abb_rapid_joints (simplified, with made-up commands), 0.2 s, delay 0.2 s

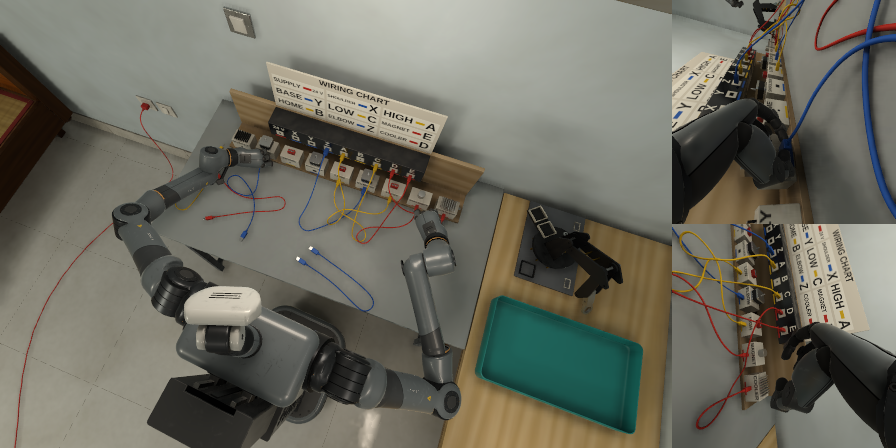R joints 4 58 -4 129 45 -60 -17, 569 -297 1005, 48 -26 -84, 65 74 14, 16, tips 18 23 107, 26 69 109, 6 44 75, -13 40 67. L joints 33 72 -65 75 -4 30 25, 642 352 833, 65 -3 -76, -19 96 -20, 3, tips 17 -31 108, 25 -56 109, 6 -45 63, -14 -42 56. Torso joints 646. Base. Camera 95 -193 2108, 31 14 -94, 41 -91 0
T_ROB_R: MoveAbsJ [4.4,57.8,-4.0,129.4,45.0,-59.6,-17.0], v10, fine, tool0;
T_ROB_R: g_MoveTo 16.3;
T_ROB_R: Set_thumb [17.6,23.4,107.1];
T_ROB_R: Set_index [26.0,69.0,108.7];
T_ROB_R: Set_middle [5.6,43.5,75.1];
T_ROB_R: Set_ring [-13.1,39.9,66.6];
T_ROB_L: MoveAbsJ [32.6,72.1,-64.5,74.6,-4.0,30.3,24.9], v10, fine, tool0;
T_ROB_L: g_MoveTo 3.3;
T_ROB_L: Set_thumb [17.1,-31.0,107.7];
T_ROB_L: Set_index [24.7,-56.1,109.4];
T_ROB_L: Set_middle [5.6,-45.3,63.4];
T_ROB_L: Set_ring [-13.5,-42.5,56.2];
Set_torso [646.0];
Set_base [0.0,0.0,0.0];

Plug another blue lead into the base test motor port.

T_ROB_R: MoveAbsJ [4.4,57.8,-4.0,129.3,45.0,-59.5,-17.0], v10, fine, tool0;
T_ROB_R: Set_thumb [17.7,22.6,107.6];
T_ROB_R: Set_index [25.8,69.0,108.6];
T_ROB_R: Set_middle [5.6,43.5,75.2];
T_ROB_R: Set_ring [-13.3,40.3,66.0];
T_ROB_L: MoveAbsJ [29.4,71.3,-60.6,75.6,-2.7,29.1,19.8], v80, fine, tool0;
T_ROB_L: g_MoveTo 0.0;
T_ROB_L: Set_thumb [20.1,-47.7,99.5];
T_ROB_L: Set_index [23.8,-39.6,98.4];
T_ROB_L: Set_ring [-13.4,-42.5,56.1];
Set_base [0.1,0.0,0.0];
